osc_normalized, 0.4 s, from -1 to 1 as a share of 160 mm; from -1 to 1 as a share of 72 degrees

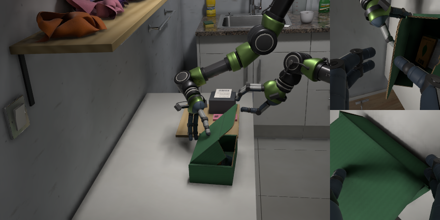R 530 -95 106, -3 54 -84, 29 -80 -52, 126, tips 0 -73 145, 12 71 147, -12 71 147. L 383 -35 246, 89 -29 -36, -35 11 -93, 30, tips 0 24 145, 12 -23 146, -12 -23 146. Base. Camera 719 1265 822, -4 -91 -40, -99 8 -8

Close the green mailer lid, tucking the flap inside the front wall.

[-0.010, 0.006, 0.001, 0.000, 0.000, 0.000, -0.98, 0.000, 0.007, 0.002, 0.000, 0.000, 0.000, 0.000, 0.000, 0.000, 0.076, -0.024, -0.092, 0.003, 0.012, -0.002, 0.55, 0.000, -0.010, -0.006, 0.000, 0.000, 0.000, 0.000, 0.006, -0.003, 0.000, 0.000, 0.000]
